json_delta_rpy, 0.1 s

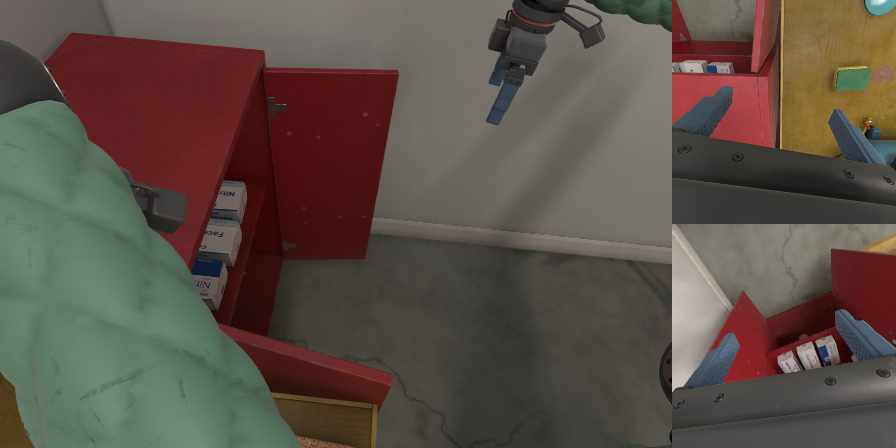R 544 -500 609, 6 7 -100, -4 100 7, 110. L 880 23 662, 0 0 -100, 0 100 0, 110. Camera 636 151 1037, 15 -58 -80, -95 -30 4

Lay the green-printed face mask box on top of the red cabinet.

{"right": {"position": {"x": 0.7, "y": 1.0, "z": -14.9}, "rotation": {"roll": 2.8, "pitch": -2.7, "yaw": 1.4}}, "left": {"position": {"x": -0.2, "y": -0.7, "z": 0.2}}}
